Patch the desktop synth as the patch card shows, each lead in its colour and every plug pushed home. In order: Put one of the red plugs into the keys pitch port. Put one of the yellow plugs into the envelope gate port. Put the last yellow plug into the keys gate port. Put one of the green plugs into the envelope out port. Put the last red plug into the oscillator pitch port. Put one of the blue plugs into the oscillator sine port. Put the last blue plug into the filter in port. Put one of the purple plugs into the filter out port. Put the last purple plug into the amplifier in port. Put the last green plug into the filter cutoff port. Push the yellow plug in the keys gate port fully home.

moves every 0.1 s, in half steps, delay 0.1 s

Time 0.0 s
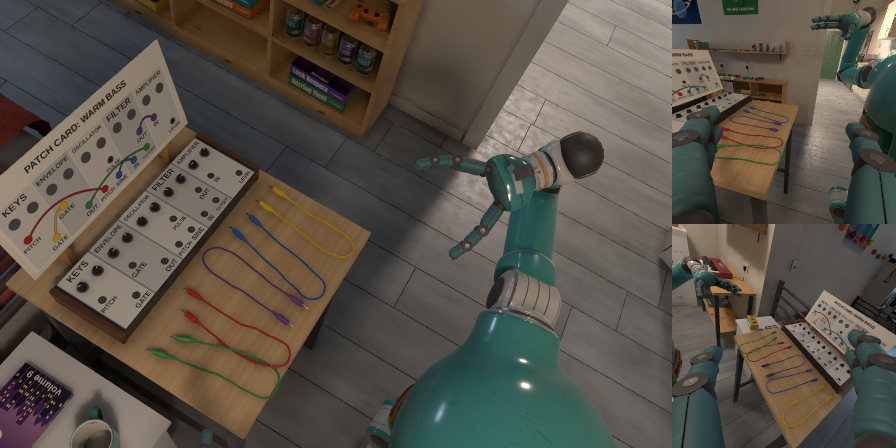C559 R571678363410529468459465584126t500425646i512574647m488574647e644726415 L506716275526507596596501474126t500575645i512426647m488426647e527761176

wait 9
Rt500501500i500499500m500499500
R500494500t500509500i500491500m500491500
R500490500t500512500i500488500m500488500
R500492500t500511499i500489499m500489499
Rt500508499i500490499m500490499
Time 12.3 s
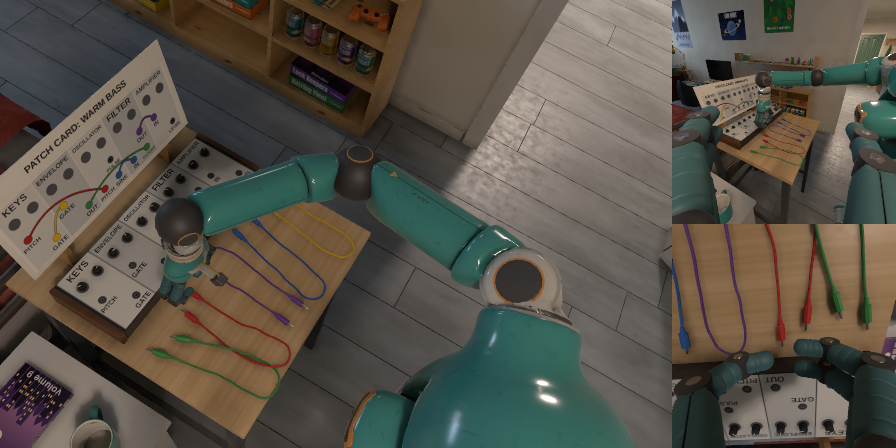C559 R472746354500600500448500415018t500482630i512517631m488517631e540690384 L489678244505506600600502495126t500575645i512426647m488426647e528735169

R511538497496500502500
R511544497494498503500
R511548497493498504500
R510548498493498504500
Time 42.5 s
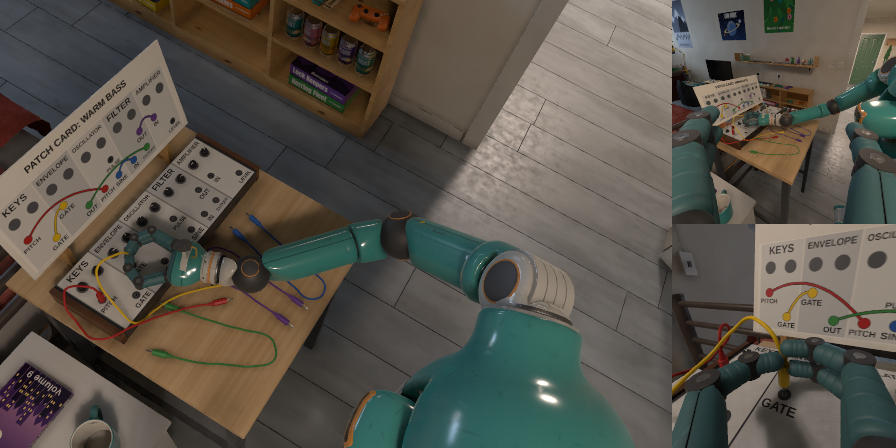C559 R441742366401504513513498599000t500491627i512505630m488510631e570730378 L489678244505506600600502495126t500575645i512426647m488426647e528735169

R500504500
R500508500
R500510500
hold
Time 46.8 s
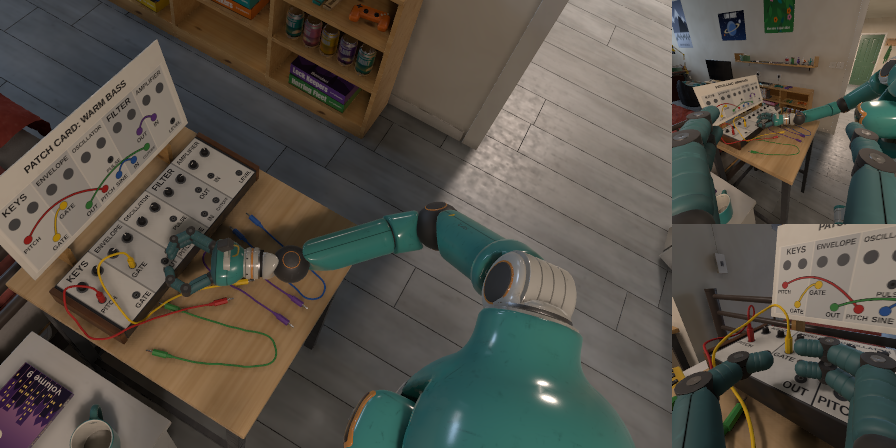C559 R460744364400505492492498600019t500482630i512517631m488518630e590729385 L489678244505506600600502495126t500575645i512426647m488426647e528735169

R550500505514432464500
R550500502519438453500e476398570
R550500502525452441500
R550502502527468432500
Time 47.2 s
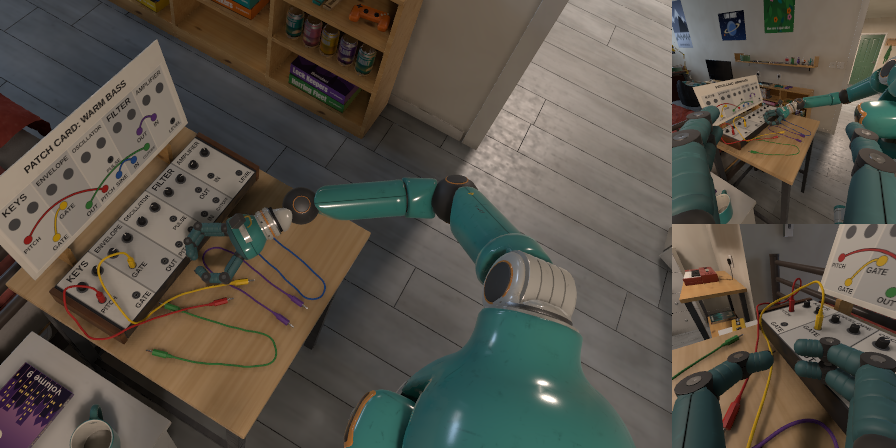C559 R472745363420532449446497584019t500482630i512517631m488518630e593716396 L489678244505506600600502495126t500575645i512426647m488426647e528735169

R547502503531486428500
R545504501534500428500
R541506500537512431500
R535508497541522435500
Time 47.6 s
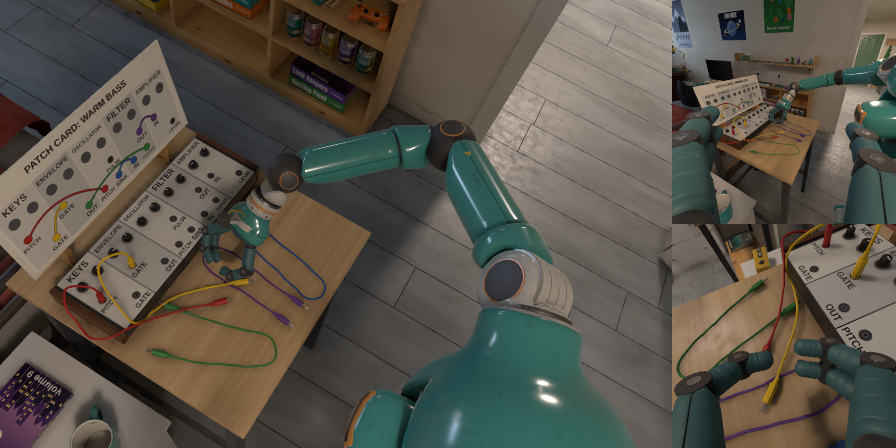C559 R483747363455575452437511577019t500482630i512517631m488518630e582689405 L489678244505506600600502495126t500575645i512426647m488426647e528735169

R528510496546532442500
R525512496548538449500
R523518496540532460500
R517524497527522474500
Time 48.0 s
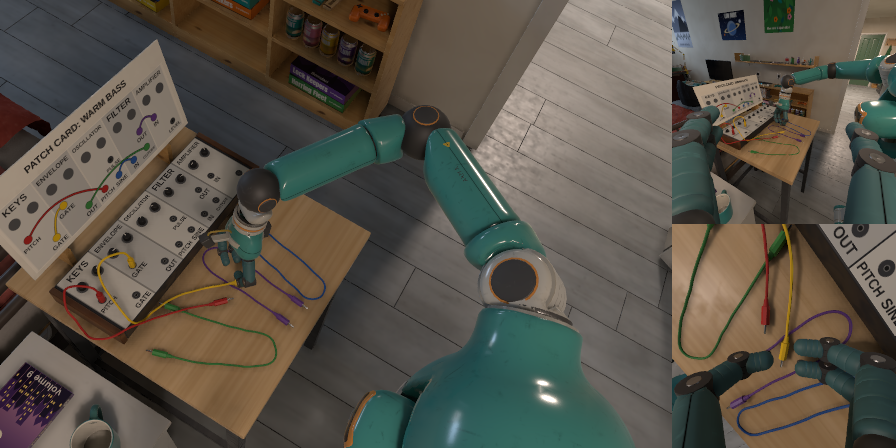C559 R491750364488598487461508592019t500482630i512517631m488518630e566682402 L489678244505506600600502495126t500575645i512426647m488426647e528735169

R511522497515512487500
hold
hold
hold
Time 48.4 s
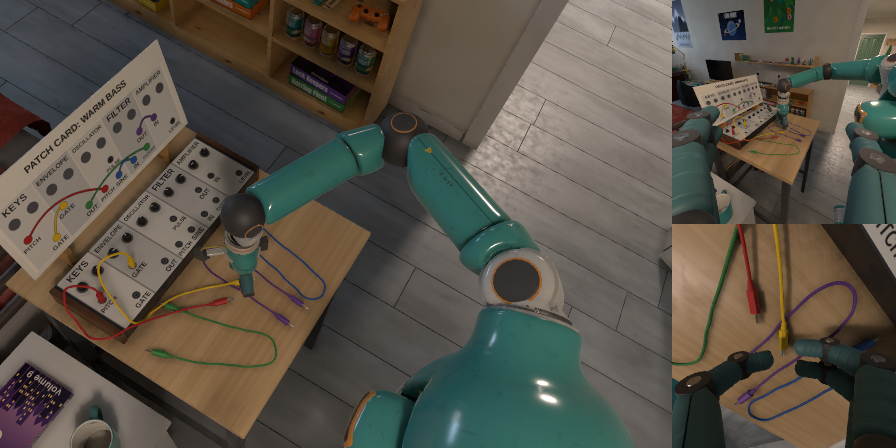C559 R494754364499600501472499596019t500482630i512517631m488518630e559683398 L489678244505506600600502495126t500575645i512426647m488426647e528735169

hold
hold
R500502500
R501502499499500499500
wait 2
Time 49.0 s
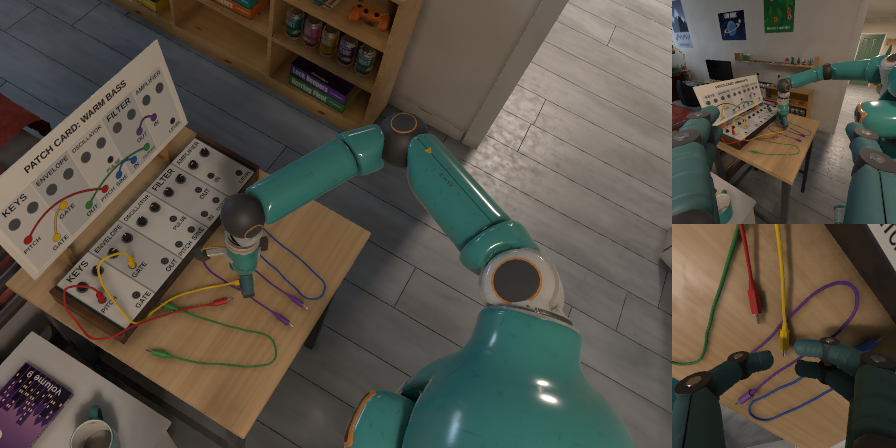C559 R494754363500600500471500596019t500482630i512517631m488518630e559683398 L489678244505506600600502495126t500575645i512426647m488426647e528735169

R493512502497502500500
R487522502493506499500
R487530502487510496500
R489532503484510496500
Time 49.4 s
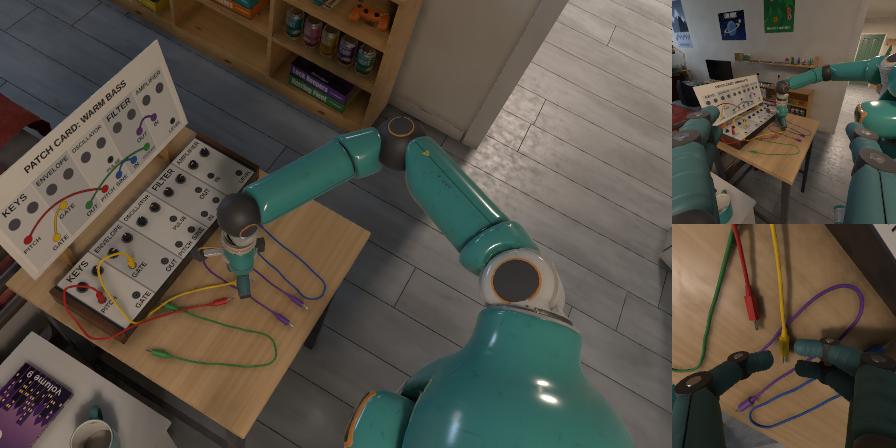C559 R492757363501600496474504597019t500482630i512517631m488518630e558685398 L489678244505506600600501495126t500575645i512426647m488426647e528735169

R494532503487508496500
R499528501
R499522499497502500500
R499516499
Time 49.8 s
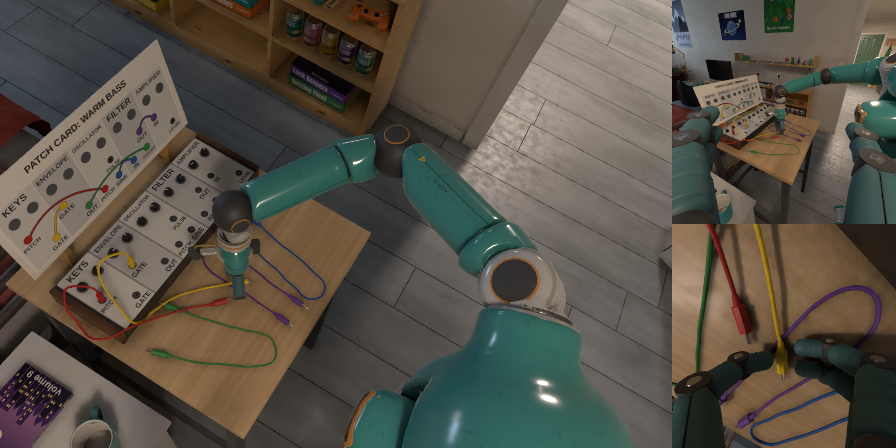C559 R491763364502599489479512597019t500482630i512517631m488518630e558689397 L489678244505506600600502495126t500575645i512426647m488426647e528735169

R500508500
hold
hold
hold
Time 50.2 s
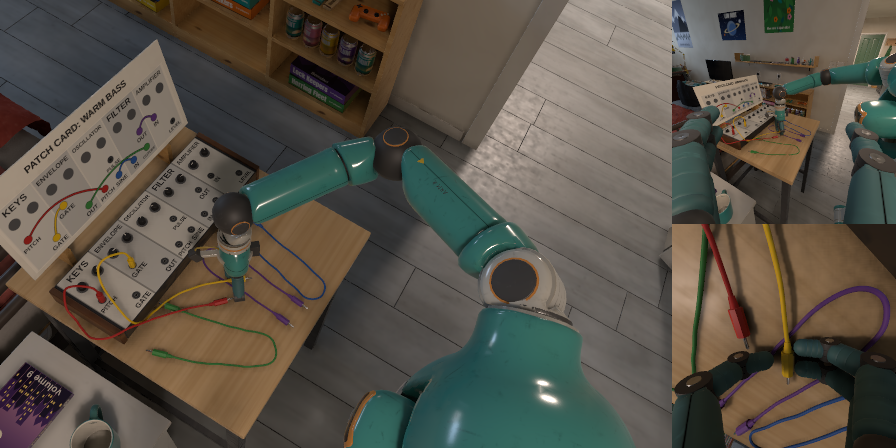C559 R491765363502599488480512597018t500482630i512517630m488517630e558690396 L489678244505506600600502495126t500575645i512426647m488426647e528735169

R500492500
R500482500m500499501
R499474501
R500476500
hold
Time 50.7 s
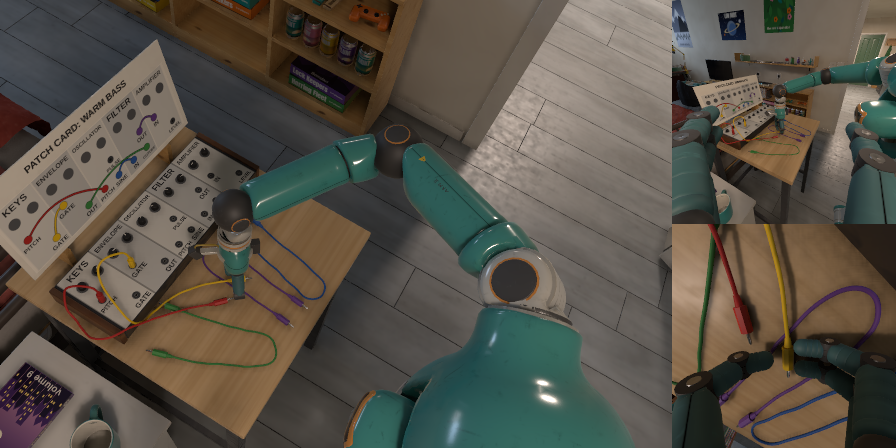C559 R491762364502599488479512597018t500482630i512517630m488517631e558689397 L489678244505506600600501495126t500575645i512426647m488426647e528735169

R500496500m500500499
hold
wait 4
R500500503
hold
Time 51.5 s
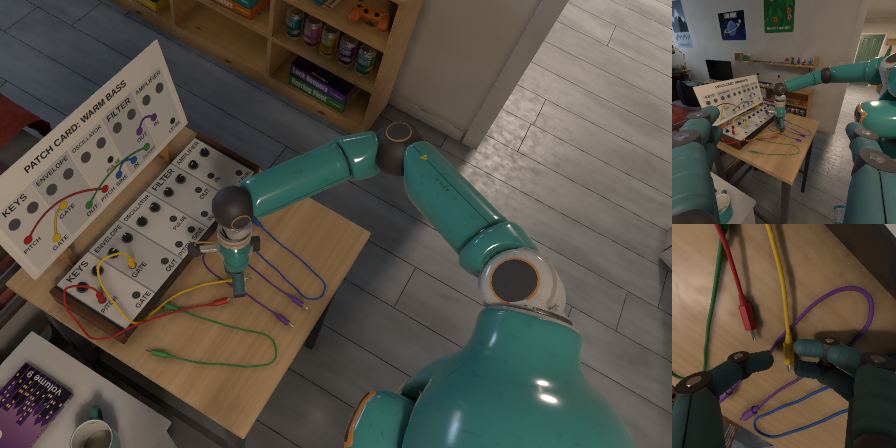C559 R491760364502599488479512597018t500482630i512517630m488517630e558688397 L489678244505506600600502495126t500575645i512426647m488426647e528735169

R500500500
hold
R500502500
R494512503507502501500
R492522506511504502500
R492524503
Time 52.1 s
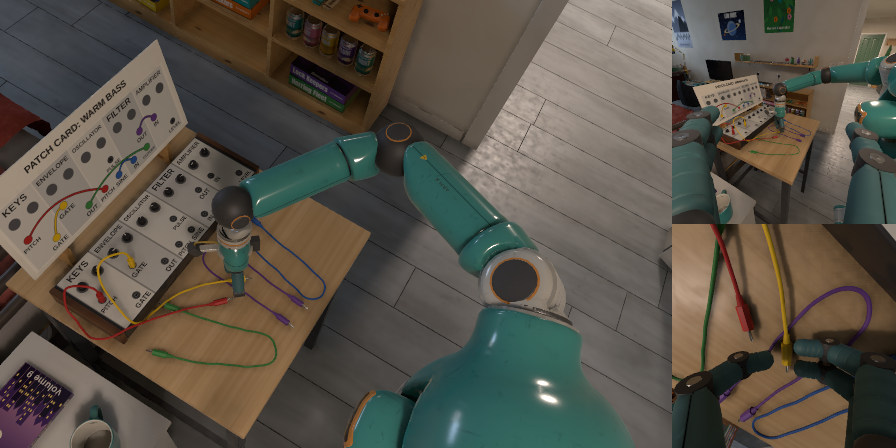C559 R491761364502599490480510597018t500482630i512517630m488517630e558688397 L489678244505506600600502495126t500575645i512426647m488426647e528735169

R497520500503502500500
R500512500
hold
hold
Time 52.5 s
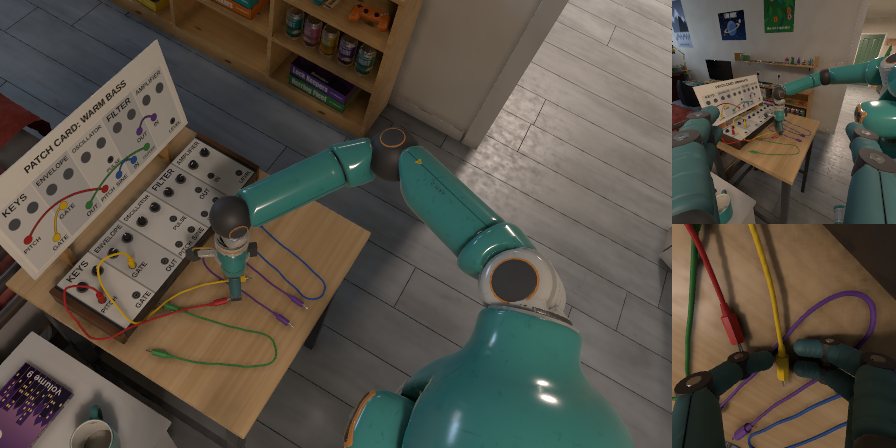C559 R490765365501600493482507598018t500482630i512517630m488517630e556690396 L489678244505506600600502495126t500575645i512426647m488426647e528735169

hold
Rt500505500i500495500m500495500
hold
Ri500495500
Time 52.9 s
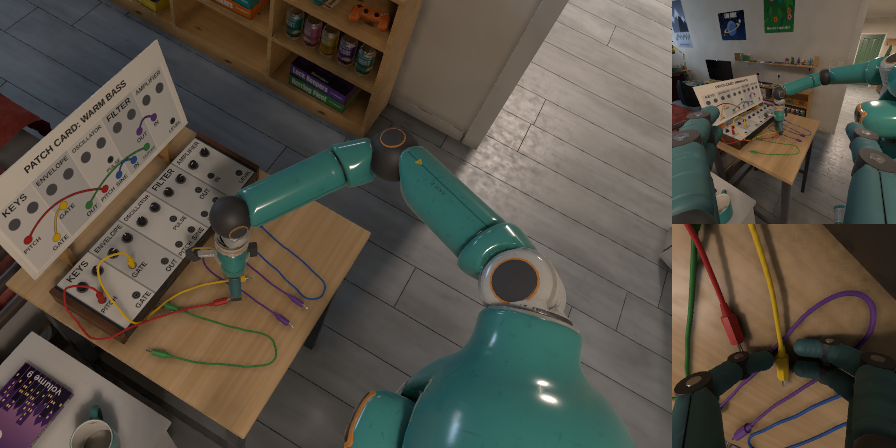C559 R490765365501600493482507598016t500482629i512516630m488516630e556690396 L489678244505506600600502495126t500575645i512426647m488426647e528735169

Rt500504500i500495500m500495500
Ri500495500m500495500
Rt500503500i500495500m500495500
Rt500499500i500499500m500499500
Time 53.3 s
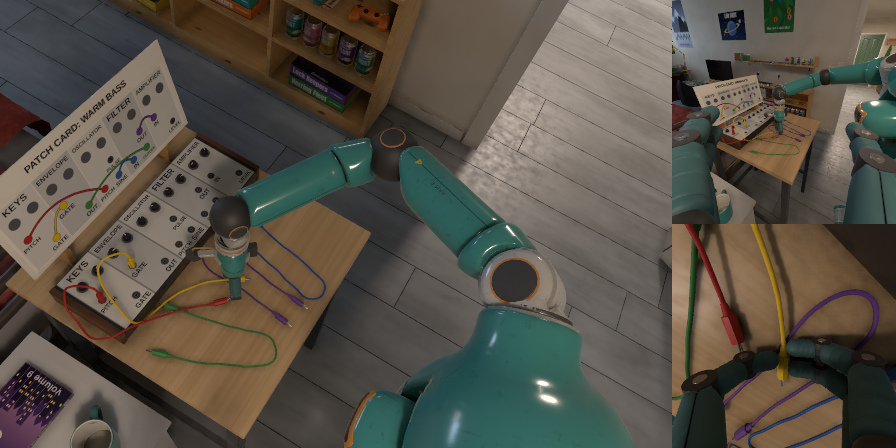C559 R490765365501600493482507598006t500487630i512510631m488510631e556690396 L489678244505506600600502495126t500575645i512426647m488426647e528735169

Rt500507496i500494497m500494497
Rt500514491i500489493m500488493
Rt500519487i500485490m500485490
R500496500t500519487m500485490
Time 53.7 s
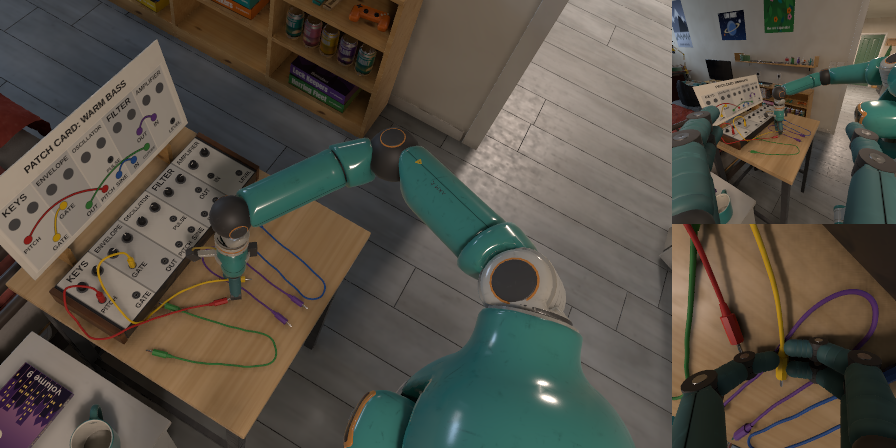C559 R490765365501600493482507598004t500487629i512508630m488509630e556690396 L489678244505506600600501495126t500575645i512426647m488426647e528735169

R500484500i500486491
R496470499m500484490
R491458497
R481450494500500506500t500519486
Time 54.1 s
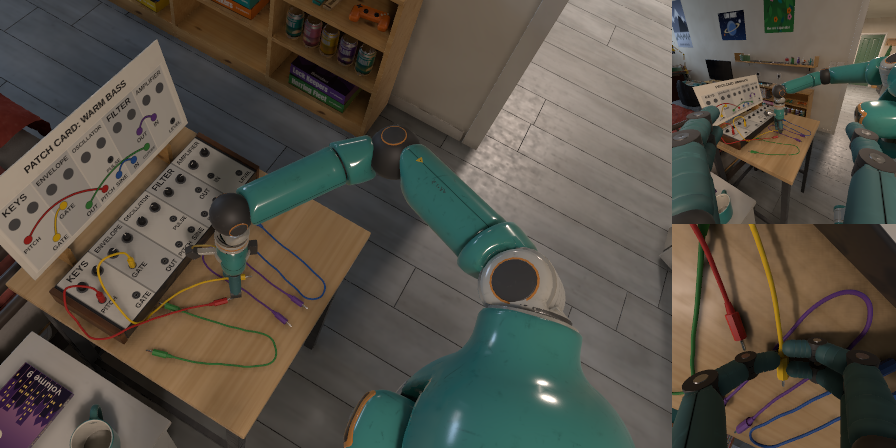C559 R490762365501600494482507598003t500488629i512507630m488509630e556689396 L489678244505506600600502495126t500575645i512426647m488426647e527735169

R471446490501500517500e500470506
R464448486500504535500
R457452482499506557500
R454462479498508572500
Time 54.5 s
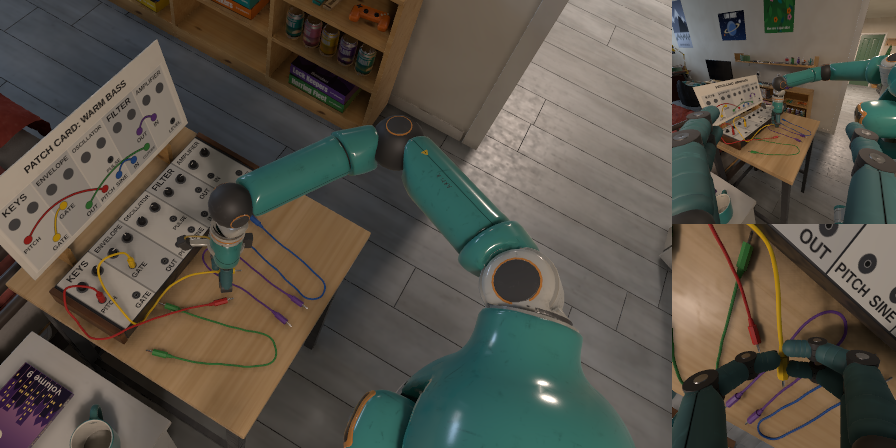C559 R484750363488599494482503598003t500488629i512507630m488509631e558683398 L489678244505506600600502495126t500575645i512426647m488426647e528734169

R448468476499508581500
R444474475497508579500
R442480471494508577500e542594490
R442484468493508575500e545648463
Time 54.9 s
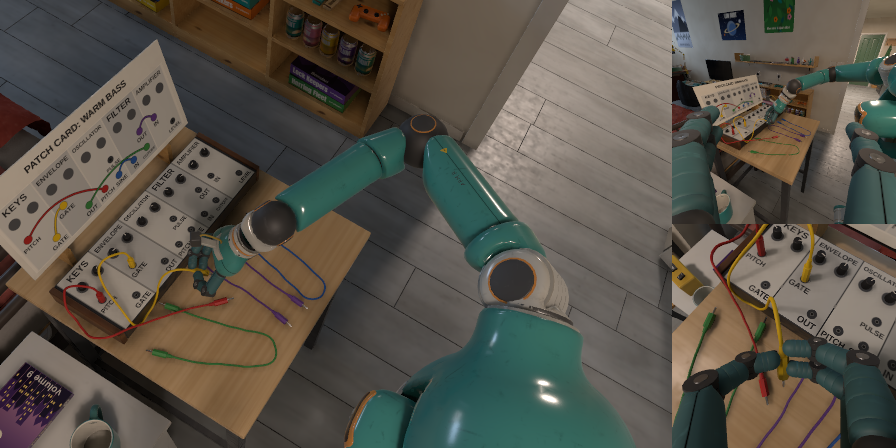C559 R471743359437577497489495599003t500488630i512507630m488509631e569689402 L489678244505506600600501495126t500575645i512426647m488426647e528735169

R444488475493510575500e553686429
R446492482494514574500
R450498486495514567500
R453502486495510558500
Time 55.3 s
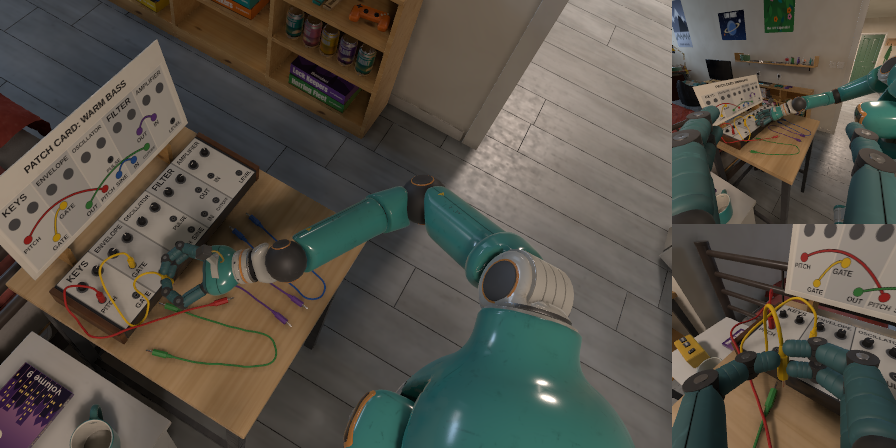C559 R458739353406534500499496600003t500488630i512507630m488509631e579722389 L489678244505507600600501495126t500575645i512426647m488426647e527735169

R457514487496508543500
R459524489498506526500e491572374
R464524491499504513500
R477524495
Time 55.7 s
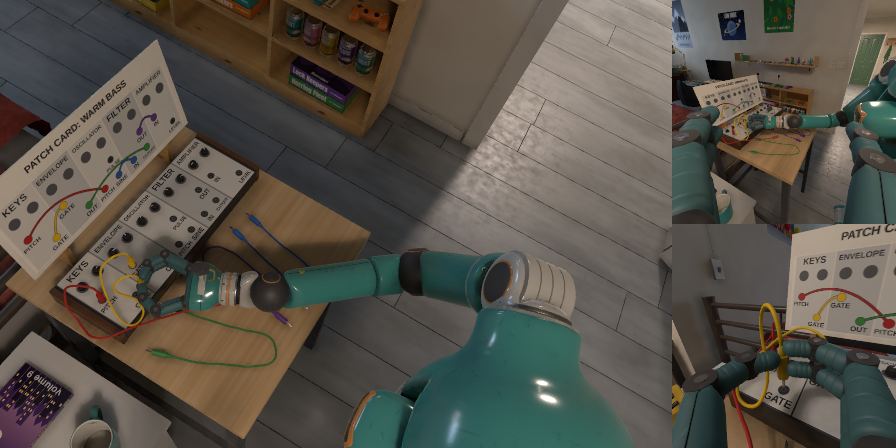C559 R449740351400502505505500600003t500488630i512507630m488509631e580744362 L489678244505506600600502495126t500575645i512426647m488426647e527735169

R490518499
R497508500500500500500
hold
hold
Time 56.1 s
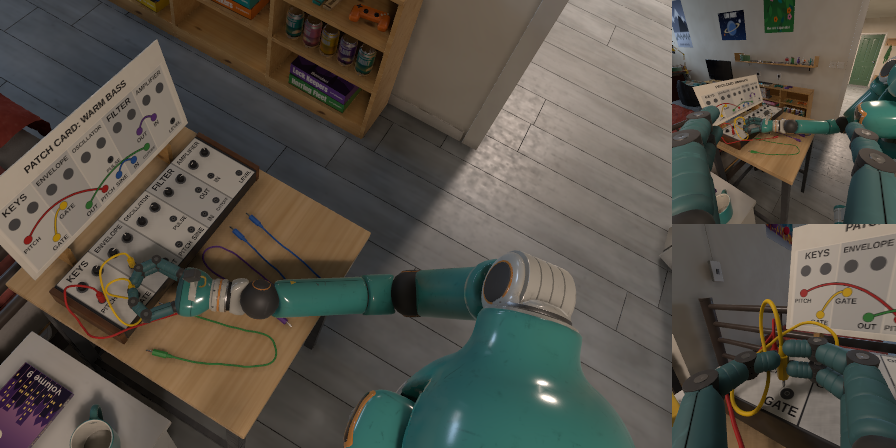C559 R446743351400500506506500600003t500488630i512507630m488509631e578746355 L489678244505506600600502495126t500575645i512426647m488426647e527735169

hold
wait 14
R501504501501500501500
R503508503503500503500
R503510503504500501500
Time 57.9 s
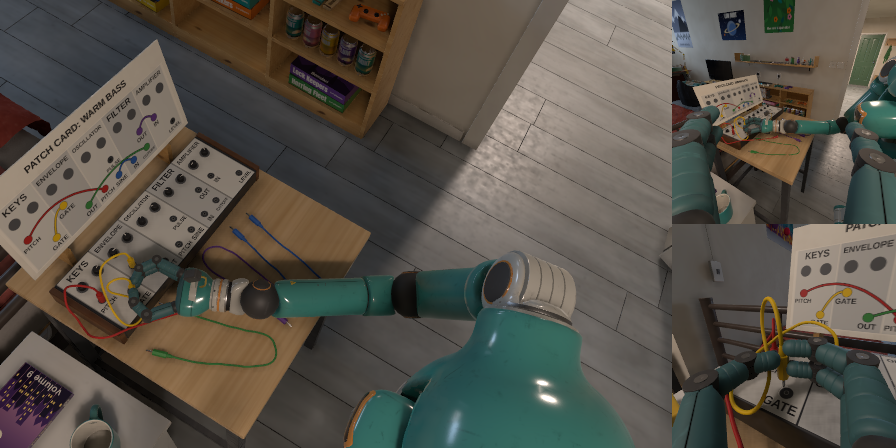C559 R446744351400499506506499600003t500488630i512507630m488509631e578747355 L489678244505506600600502495126t500575645i512426647m488426647e527735169

R500508500
R499506501
R500506500
R500506500
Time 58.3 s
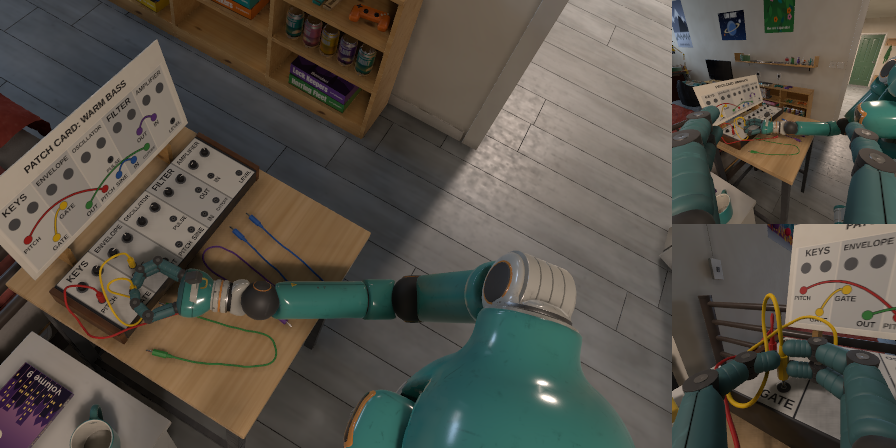C559 R446745351400499506506497600003t500488630i512507630m488509631e579748353 L489678244505506600600502495126t500575645i512426647m488426647e527735169

R500508500
hold
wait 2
R500506500
R500510500
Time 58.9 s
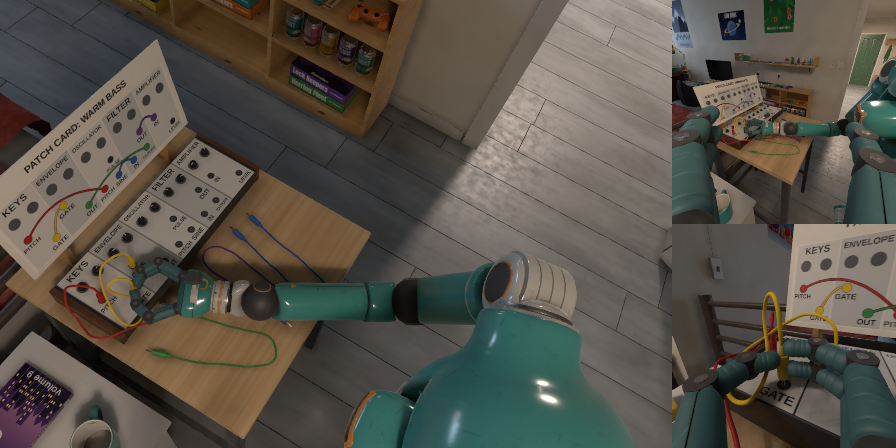C559 R446746351400499506506497600003t500488630i512507630m488509631e579748352 L489678244505506600600502495126t500575645i512426647m488426647e528735169

R500516500
R500520500
R501522499
R503530500
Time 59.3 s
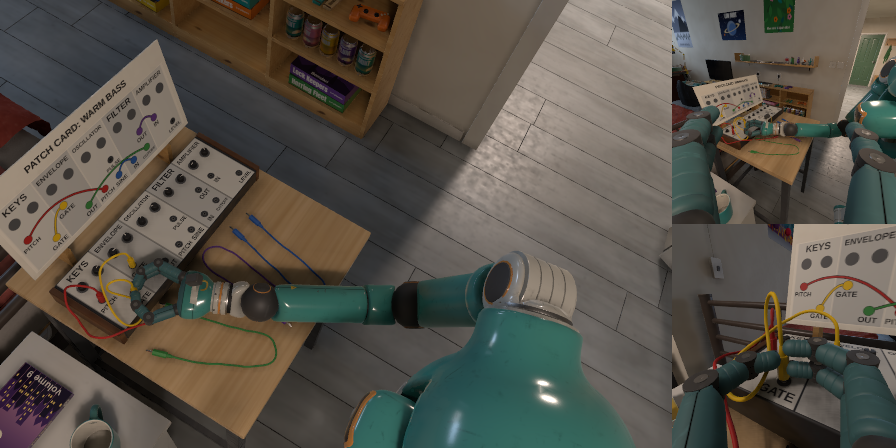C559 R446748351400498506506497600003t500488630i512507630m488509631e579749350 L489678244505506600600502495126t500575645i512426647m488426647e528735169

R503534500499500499500
R503534500
hold
hold
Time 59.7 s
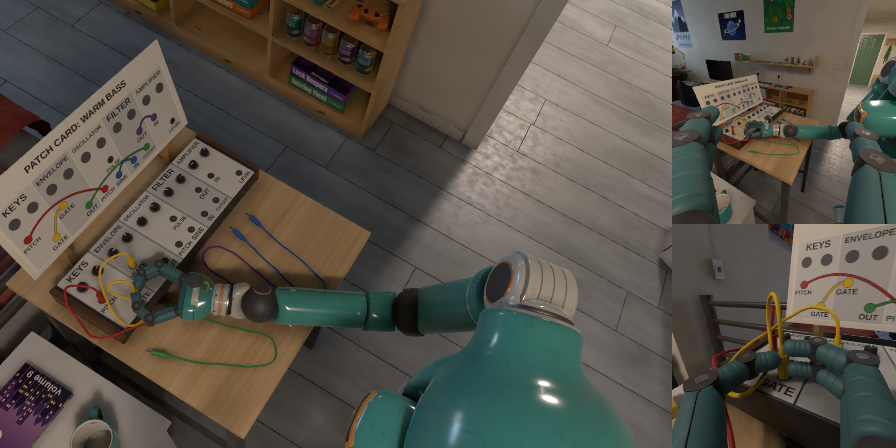C559 R446749351400497505505498600003t500488630i512507630m488509631e579749346 L490678244505506600600502495126t500575645i512426647m488426647e528735169

R501526501
R501516501
R500506500
R499498501
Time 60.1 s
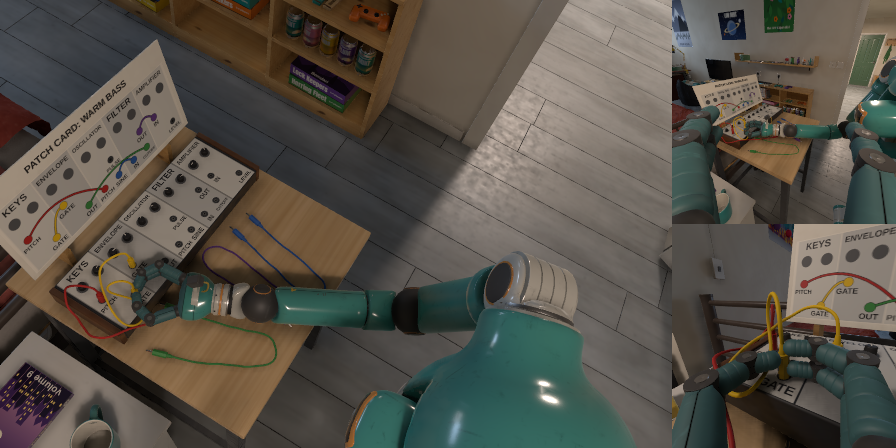C559 R446749351400498505505498600003t500489630i512508630m488509631e579749348 L489679244505506600600501495126t500575645i512426647m488426647e528735169

hold
R500498500
hold
hold
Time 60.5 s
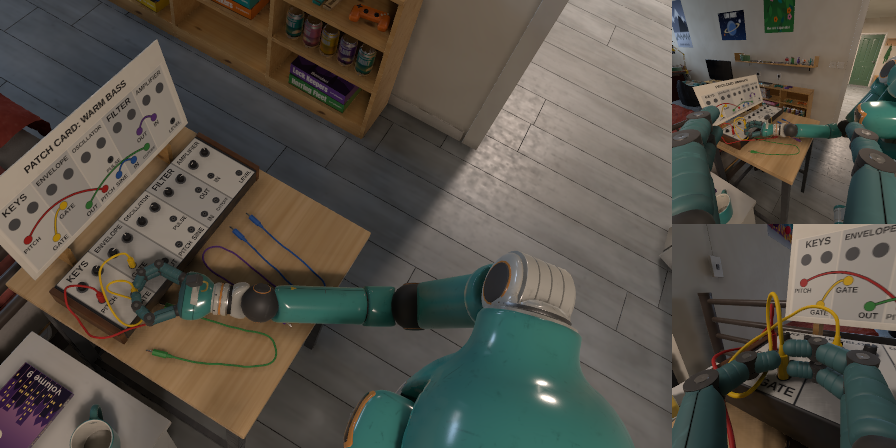C559 R446749351400499506506498600003t500488630i512507630m488509631e579749349 L489678244505506600600502495126t500575645i512426647m488426647e527735169

hold
hold
hold
hold
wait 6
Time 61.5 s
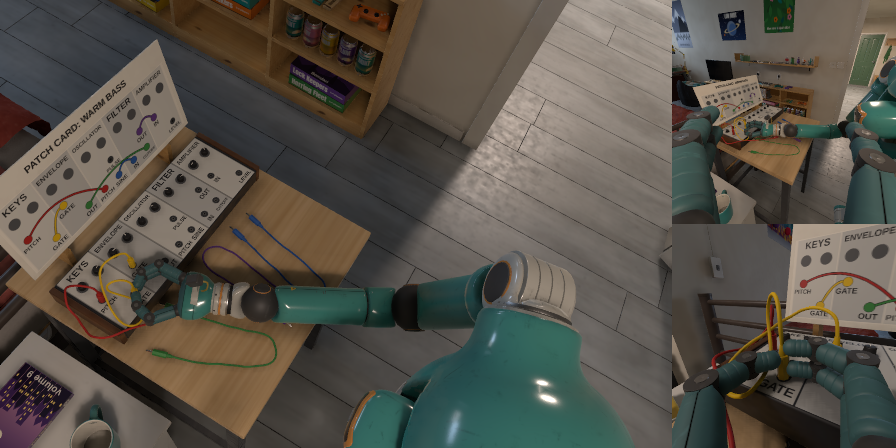C559 R446749351400499506506498600003t500488630i512507630m488509631e579749349 L489678244505506600600502495126t500575645i512426647m488426647e527735169

hold
hold
R500500500
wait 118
Rt500518487i500486491m500484490
Rt500509493i500494495m500492495
Rt500498498i500505499m500503499
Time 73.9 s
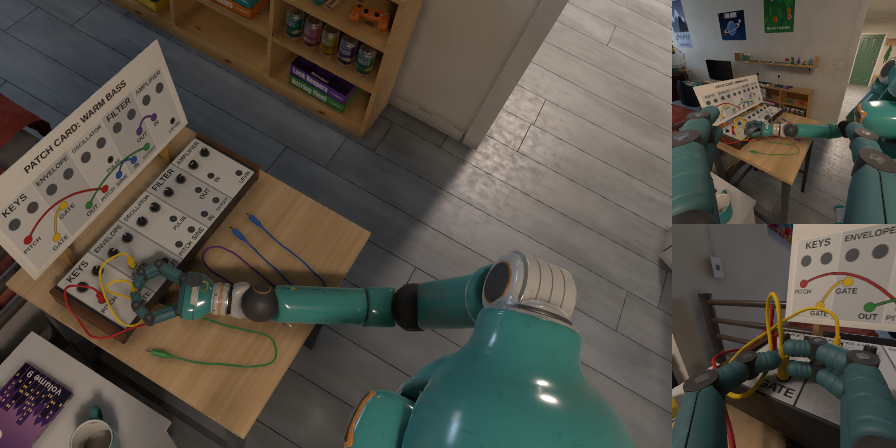C559 R446749351400499506506498600003t500488630i512507630m488509631e579749349 L489678244505506600600502495126t500575645i512426647m488426647e527735169

Rt500494500i500509500m500508500
Rt500493500i500510501m500508500
Rt500494501i500507501m500506500
Rt500498500i500503500m500502500
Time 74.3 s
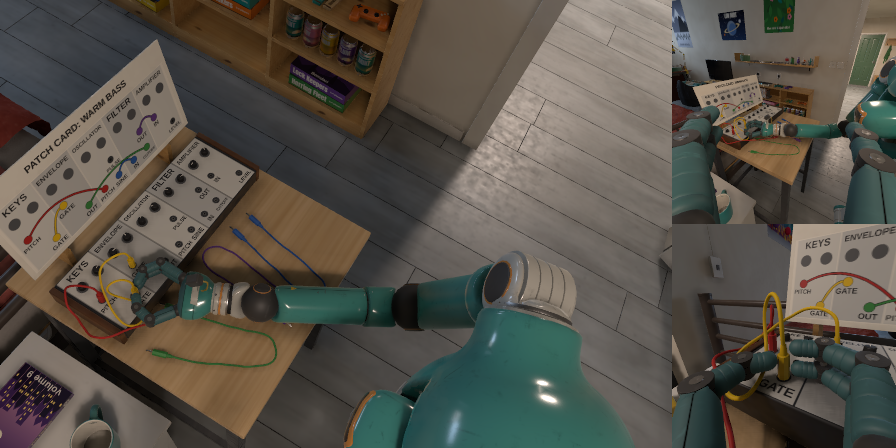C559 R446749351400499506506498600014t500484629i512515630m488515631e579749349 L489678244505506600600502495126t500575645i512426647m488426647e527735169

hold
R504500498
R515498498
R527496498
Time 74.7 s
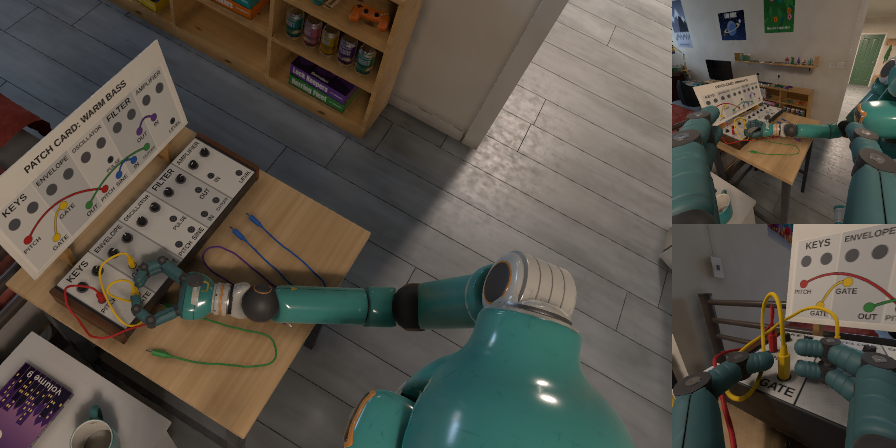C559 R447749351400499506506498600018t500482629i512517630m488517631e579749349 L489678244505506600600501495126t500575645i512426647m488426647e527735169

R538490494
R543486488504506498500e540504513
R547478478512518492500i500499500e535504500
R542474476528526482500e517500505
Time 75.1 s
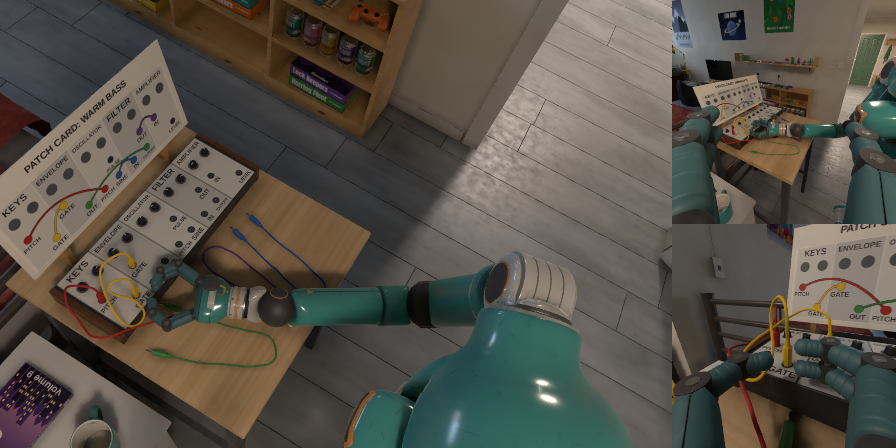C559 R455747349400500509509495599018t500482629i512517630m488517631e587750351 L489678244505506600600501495126t500575645i512426647m488426647e527735169

R529476475544526467500e484490523
R517484475554520454500e453480539
R511486480559508445500
R506490481560496441500
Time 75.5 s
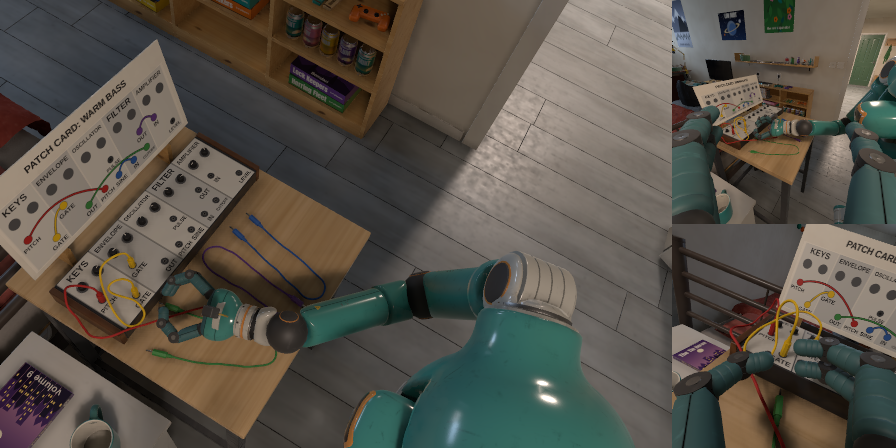C559 R461742344406520528518459590018t500482629i512517630m488517631e584748355 L489678244505506600600501495126t500575645i512426647m488426647e528735169

R504494481556486440500
R504494481553476440500e419446543
R502496483552468441500e421438544
R499498483547462443500e425434540
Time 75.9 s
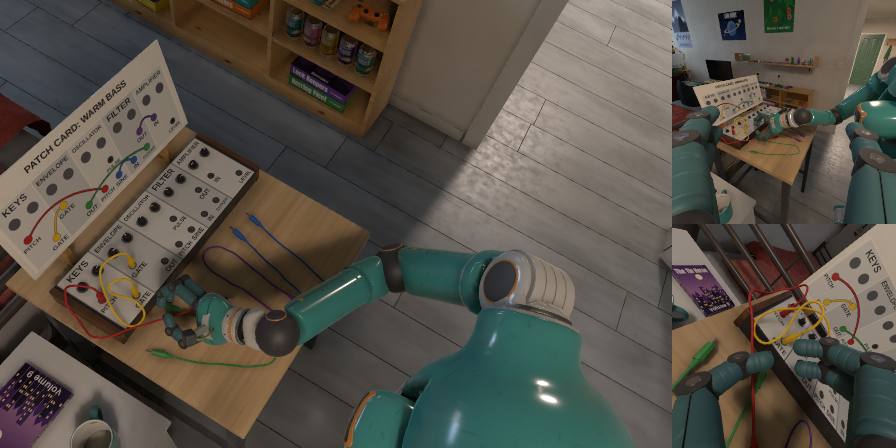C559 R462741339417547530481426565018t500482629i512517630m488517631e568739365 L489678244505506600600502495126t500575645i512426647m488426647e527735169

R499500483545454443500
R499500483542448446500
R497504483538446450500
R497506483535442451500
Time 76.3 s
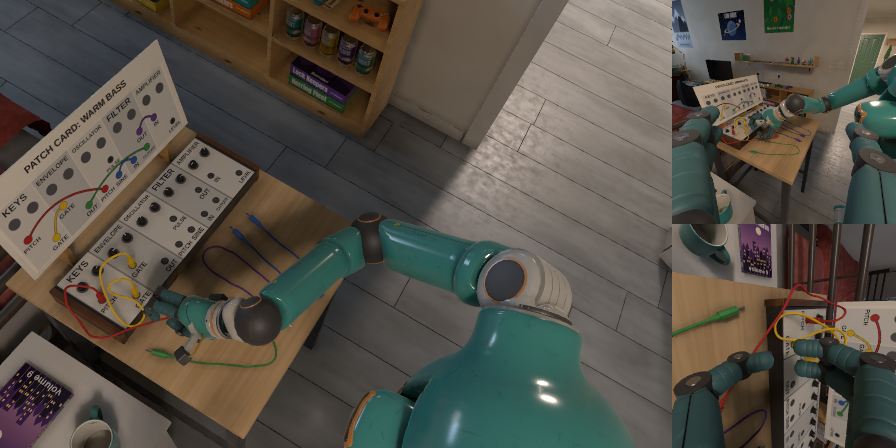C559 R462741335432570522435428524018t500482629i512517630m488517631e553724372 L489678244505506600600501495126t500575645i512426647m488426647e528735169

R495506485531438452500
R497508486528434455500
R497510486525432458500
R497512486523430458500
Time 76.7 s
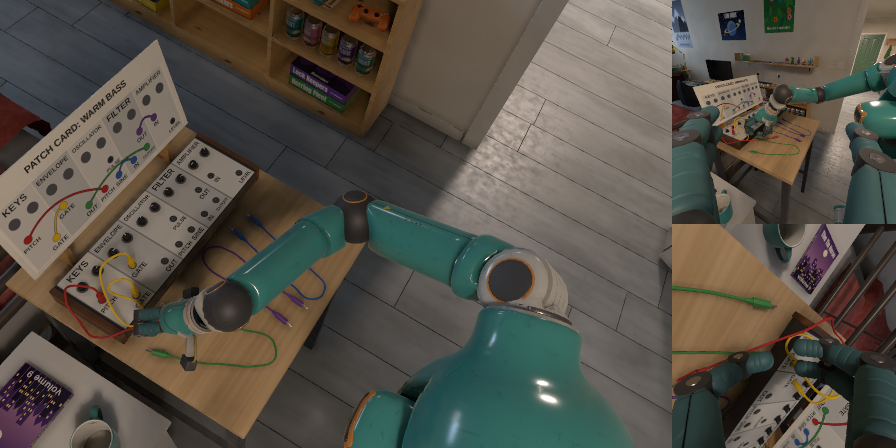C559 R462743331451586512415455474018t500482629i512517630m488517631e543711375 L489678244505506600600501495126t500575645i512426647m488426647e528735169

R494512486520428461500
R494512486516426463500
R495514487513426463500
R495516487511424464500
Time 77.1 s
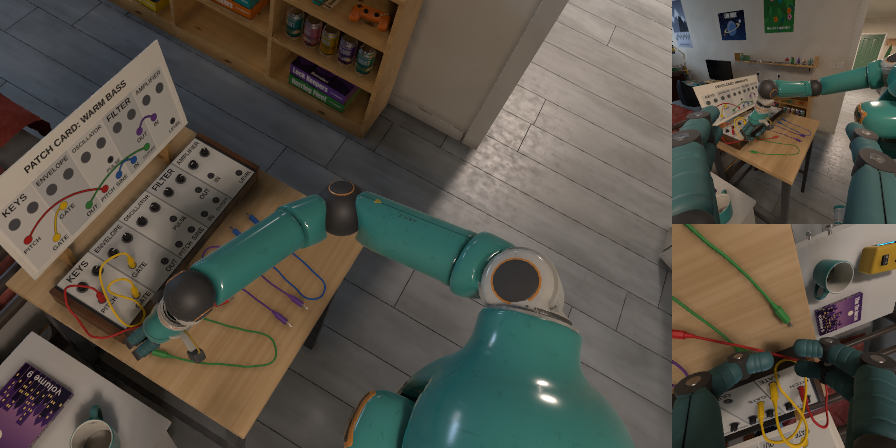C559 R461746328474596504433485427018t500482629i512517630m488517631e535701373 L489678244505506600600501495126t500575645i512426647m488426647e527735169

R495520487507424466500
R497524489505430469500
R497530492502448477500
R497528492501468487500
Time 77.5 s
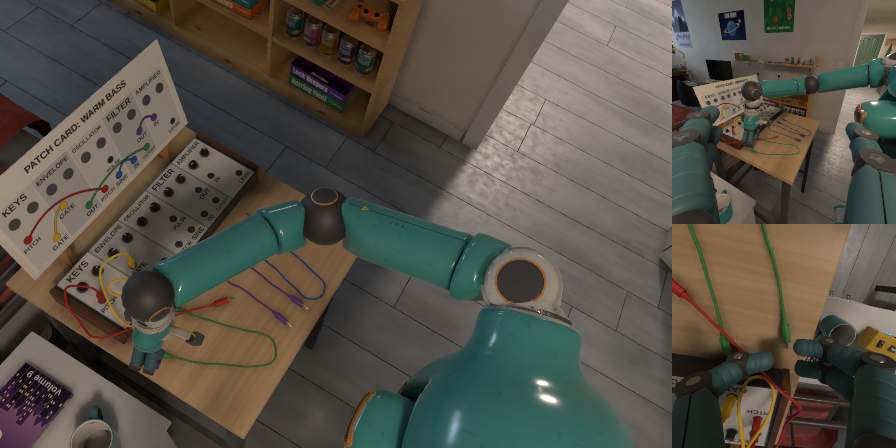C559 R461751326497600500477499403018t500482629i512517630m488517631e527695365 L489678244505506600600501495126t500575645i512426647m488426647e527735169

R498516496
hold
R501500501
R501500501500500500500
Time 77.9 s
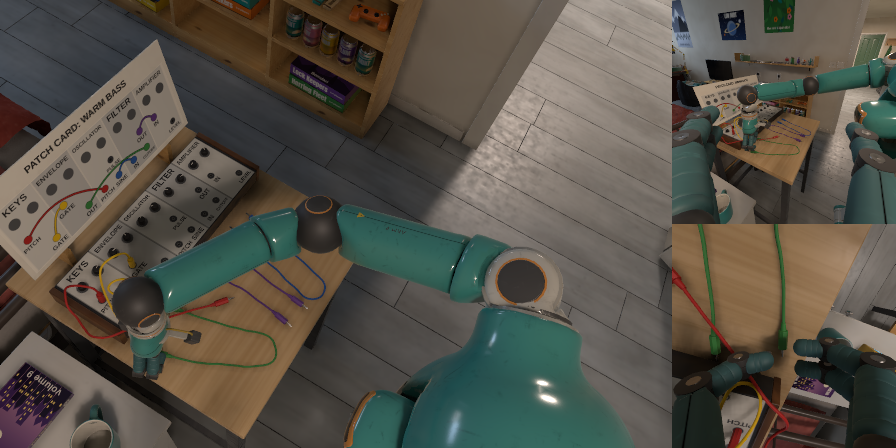C559 R461754325500600500487500401018t500482629i512517630m488517631e526696361 L489678244505506600600502495126t500575645i512426647m488426647e527735169

R503504500
R507514498500502500500
R514526497500506500500
R517532497500512500500
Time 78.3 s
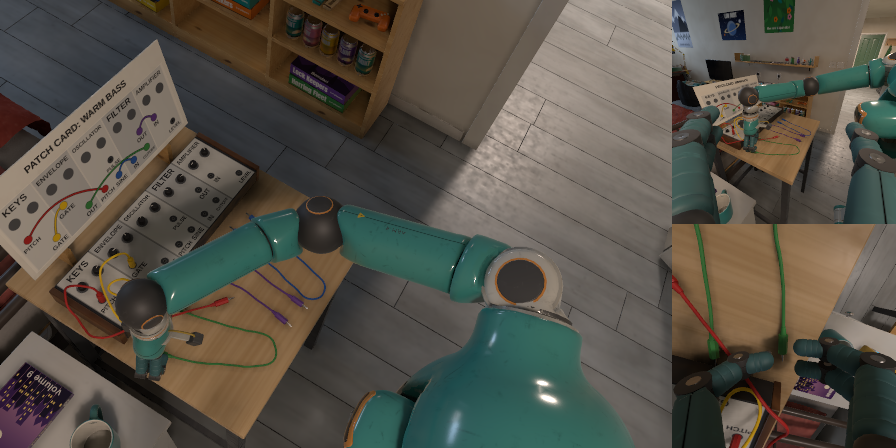C559 R462756324500600500486500401018t500482629i512517630m488517631e526697361 L489678244505506600600502495126t500575645i512426647m488426647e527735169

R514534497501512501500
R510534498500508500500
R504528498
R501522501
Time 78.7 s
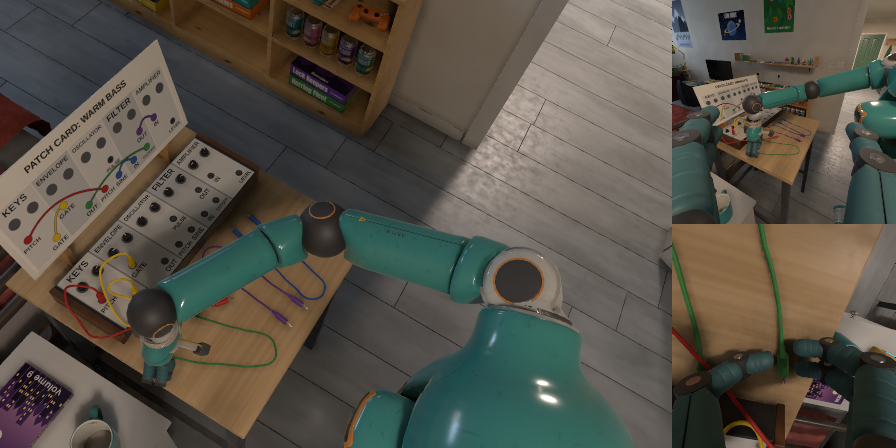C559 R465763324500600500479500402018t500482629i512517630m488517631e528701362 L489678244505506600600501495126t500575645i512426647m488426647e527735169

R501514501
R500506500
hold
hold
Rt500505500i500496500m500495500
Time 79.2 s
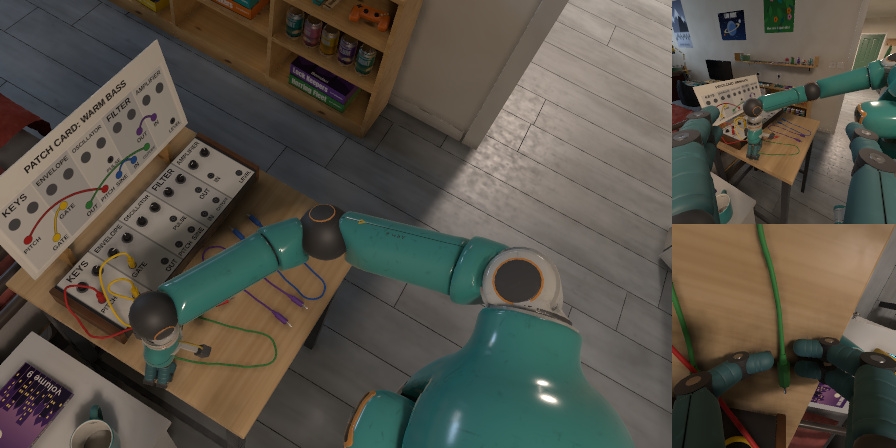C559 R465766324500600500479500402018t500482629i512517630m488517631e529703361 L489678244505506600600502495126t500575645i512426647m488426647e527735169

hold
Ri500495500m500495500
Rt500503500i500495500m500495500
Rt500503500i500495500m500495500
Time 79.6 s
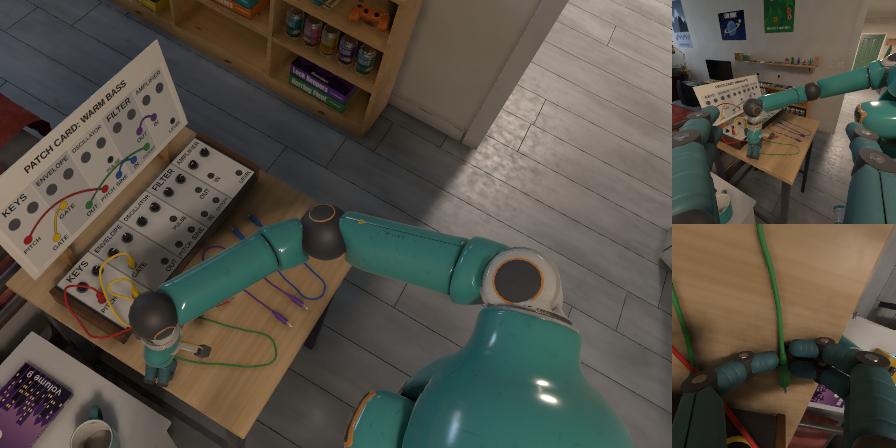C559 R465766324500600500479500402009t500486629i512512630m488512631e529703361 L489678244505506600600501495126t500575645i512426647m488426647e527735169

Rt500501500i500495500m500500499
Rt500498500i500495500m500501500
Rt500500499i500498500m500499499
Rt500505497i500498498m500494498
